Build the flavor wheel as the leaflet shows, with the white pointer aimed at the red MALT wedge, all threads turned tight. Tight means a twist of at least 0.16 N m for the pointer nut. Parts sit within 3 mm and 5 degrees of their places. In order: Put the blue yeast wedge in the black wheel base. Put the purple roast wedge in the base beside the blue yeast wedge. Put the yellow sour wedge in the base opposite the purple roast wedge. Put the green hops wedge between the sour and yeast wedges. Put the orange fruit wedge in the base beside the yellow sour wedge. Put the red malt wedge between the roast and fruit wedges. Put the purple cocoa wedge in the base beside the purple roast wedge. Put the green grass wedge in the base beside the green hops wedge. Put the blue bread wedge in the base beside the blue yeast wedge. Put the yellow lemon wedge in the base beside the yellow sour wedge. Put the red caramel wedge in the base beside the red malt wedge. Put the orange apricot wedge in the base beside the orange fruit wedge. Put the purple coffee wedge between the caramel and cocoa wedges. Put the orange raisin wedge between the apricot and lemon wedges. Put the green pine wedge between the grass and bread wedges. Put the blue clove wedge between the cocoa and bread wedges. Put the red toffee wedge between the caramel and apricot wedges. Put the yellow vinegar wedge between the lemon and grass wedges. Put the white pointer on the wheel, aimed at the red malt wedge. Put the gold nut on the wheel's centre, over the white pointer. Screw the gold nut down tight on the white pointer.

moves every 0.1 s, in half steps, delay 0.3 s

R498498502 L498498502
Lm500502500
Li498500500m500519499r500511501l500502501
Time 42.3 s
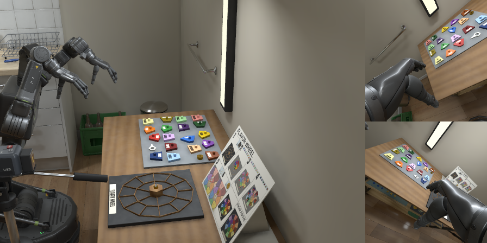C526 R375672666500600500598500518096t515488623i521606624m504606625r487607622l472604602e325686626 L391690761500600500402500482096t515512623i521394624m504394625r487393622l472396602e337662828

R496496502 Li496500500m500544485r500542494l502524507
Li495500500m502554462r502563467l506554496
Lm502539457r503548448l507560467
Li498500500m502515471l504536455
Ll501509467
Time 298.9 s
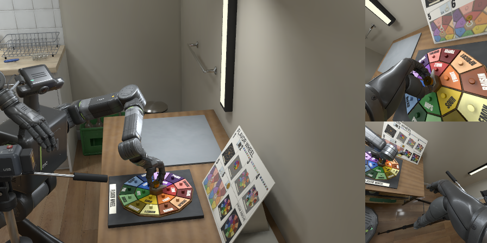C526 R384656529499600501596501473096t515488623i521606624m504606625r487607622l472604602e332658482 L469737593500600501432500427022t515472624i523435626m506436625r490460563l479461557e443669650

L500498502500604500500
L498498502498602500500r500499497l500499498e494512596
L498498502498602500500
L498498502500604502500
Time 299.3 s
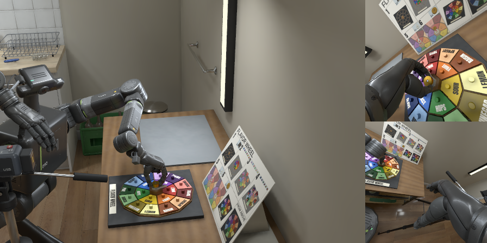C526 R384656529499600501596501473096t515488623i521606624m504606625r487607622l472604602e332658482 L469737593500600501402500479022t515473624i523435625m506437625r490460560l479461554e444668664

L498498502500602502500t500489497m500505498r500499499l500499499e490528572
L498498502498594500500
L498498502498586500500
L498498502498572500500r499499499l500499499
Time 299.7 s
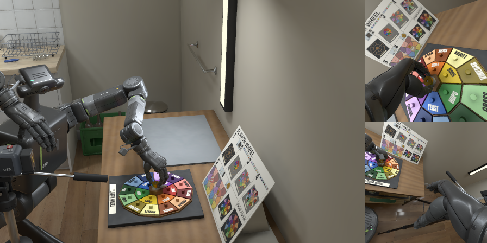C526 R384656529499600501596501473096t515488623i521606624m504606625r487607622l472604602e332658482 L469737593500600501412499547022t515473624i523435625m506437625r490459557l478460552e442671682

L498496502498554500500e500516510
L498496502498530500500
hold
hold
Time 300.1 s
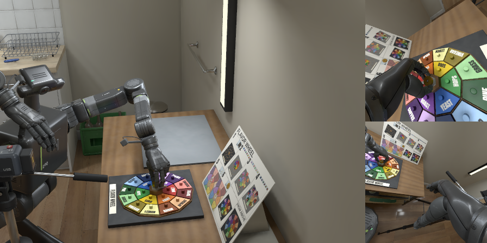C526 R384656529499600501596501473096t515488623i521606624m504606625r487607622l472604602e332658482 L469737593500600501452499588022t515472624i523435625m506437625r490458556l478458551e441677690

hold
L498498502500506500500t500487496i500508498m500506498
L498498502500512500500t501479493i499511496m500509496
L498498502500520500500t501478493i499512497m500510496
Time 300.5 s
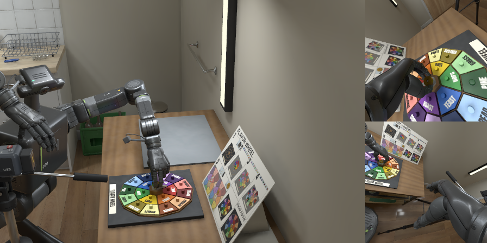C526 R384656529499600501596501473096t515488623i521606624m504606625r487607622l472604602e332658482 L469737593500600500464500593022t515472624i523435625m506437625r490457556l478458551e441678691

L496496502500526500500t501478493m500511496
L496496502500530500500
L498496502500530500500t502478493i498512496r500499500
L496498502500530500500
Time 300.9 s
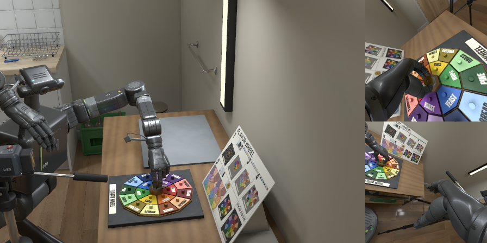C526 R384656529499600501596501473096t515488623i521606624m504606625r487607622l472604602e332658482 L469737593500600500476500597021t515472624i524436626m506437625r490457556l478458551e442680691

L496498502500530500500
L498498502500530502500
L498496502502530502500
L496498502502530500500
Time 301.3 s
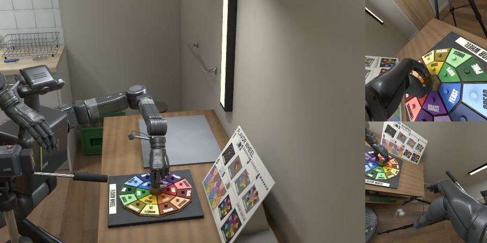C526 R384656529499600501596501473096t515488623i521606624m504606625r487607622l472604602e332658482 L469737593500600500493500600021t514472624i524436625m506437626r490457556l478458551e443683690

L496498502500530500500
L496496502500532500500e506508482
L496496504500532500500
L496498504500530500500
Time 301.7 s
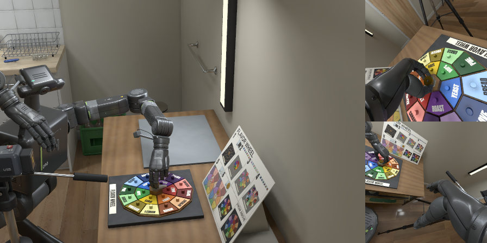C526 R384656529499600501596501473096t515488623i521606624m504606625r487607622l472604602e332658482 L469737593500600500513500599021t516472624i524435625m506437625r490457556l478458551e444687688

L494498504500530502500
L494496504502532500500
L494498504502530500500
L494498504500524500500t498478493i498514496m500509496
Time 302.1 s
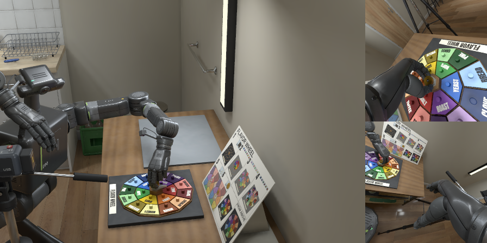C526 R384656529499600501596501473096t515488623i521606624m504606625r487607622l472604602e332658482 L469737593500600500533500594020t518472624i524435626m506438625r490457556l478458551e445689684

L496498504500516502500
L494496504502512500500t496479493
L494496504502512500500
L494498504502512500500t495479493
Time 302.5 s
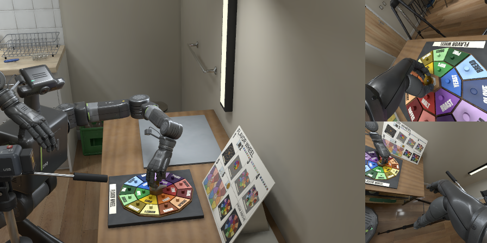C526 R384656529499600501596501473096t515488623i521606624m504606625r487607622l472604602e332658482 L469737593500600500549500587019t519471624i525435626m505438625r490457556l478458551e446691680

L496498504500512500500
L496498504500510500500
L494498504500510500500t493479492
L494498504502512502500e502494486
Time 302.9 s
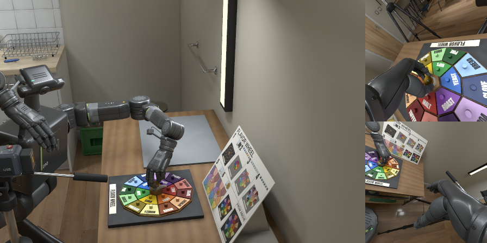C526 R384656529499600501596501473096t515488623i521606624m504606625r487607622l472604602e332658482 L469737593500600500555500584019t519471624i525435626m505438625r490457556l478458551e447691678

L494498504502512502500
L496496504502512500500
L494496504500512500500
L494498504500512500500
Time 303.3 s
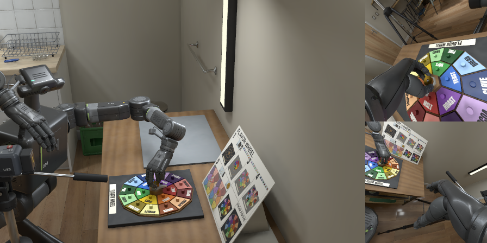C526 R384656529499600501596501473096t515488623i521606624m504606625r487607622l472604602e332658482 L469737593500600500561500579019t518471624i525436626m505438625r490457556l478458551e447691676

L494498504502512500500
L494496504502512500500t493479492
L494496504502512500500
L498498502500498500500
